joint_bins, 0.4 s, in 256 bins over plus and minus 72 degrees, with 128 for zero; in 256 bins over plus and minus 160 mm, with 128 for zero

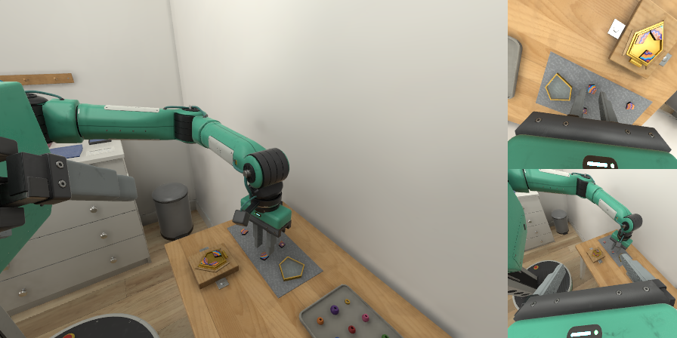R joints 35 62 14 138 -61 86 -21, 361 -249 337, 29 76 -58, 95 -15 27, 110. L joints 82 9 -87 80 -98 90 -76, 610 -51 41, 0 0 -100, -55 84 0, 26. Torso joints 543. Camera 484 -444 453, 22 87 -45, 97 -25 0

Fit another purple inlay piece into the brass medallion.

128 128 128 128 128 128 128 255 126 128 126 127 126 125 127 60 128
